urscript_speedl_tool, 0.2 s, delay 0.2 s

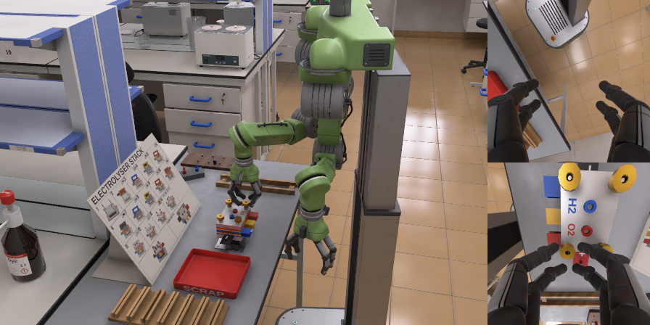R -26 953 1496, 1 100 7, -97 0 22, 27, tips 19 -22 147, 18 21 146, -18 13 144, -18 -11 143. L 154 946 1161, 0 100 0, 79 0 -62, 93, tips 18 54 147, 18 -54 147, -18 -55 146, -18 55 147. Base. Camera 1076, -2 48 88, 100 4 0

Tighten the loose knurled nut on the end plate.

speedl(in_tool([0.004, 0.020, -0.002, -0.16, -0.03, -2.23]), a=5) # right
rq_move(203) # right
set_thumb([0.000, 0.000, 0.000]) # right
set_index([0.000, 0.000, 0.000]) # right
set_middle([0.000, 0.005, 0.002]) # right
set_ring([0.000, 0.000, 0.000]) # right
speedl(in_tool([0.000, 0.000, 0.000, 0.00, 0.00, 0.00]), a=5) # left
rq_move(67) # left
set_thumb([0.000, 0.000, 0.000]) # left
set_index([0.000, 0.000, 0.000]) # left
set_middle([0.000, 0.000, 0.000]) # left
set_ring([0.000, 0.000, 0.000]) # left
set_base([0.000, 0.000, 0.00])
